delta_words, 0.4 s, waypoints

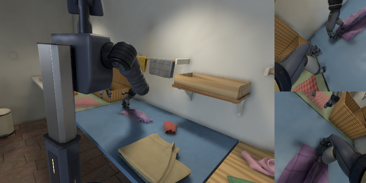R -74 530 1283, 7 99 -8, -66 11 74, 34, tips 15 22 124, 21 71 126, 4 71 125, -12 71 121, -28 73 109. L -266 453 1323, 9 99 6, -83 10 -54, 49, tips 15 -15 124, 21 -79 125, 4 -79 125, -12 -80 121, -28 -82 109. Base. Camera 556, 1 27 96, 100 -5 0

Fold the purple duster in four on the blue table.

R left 2 up 13 away 2t500500500i500500500m500500500r500500500l500500500 L right 0 open 1t500500500i500500500m500501500r500500500l500500500 B500500500
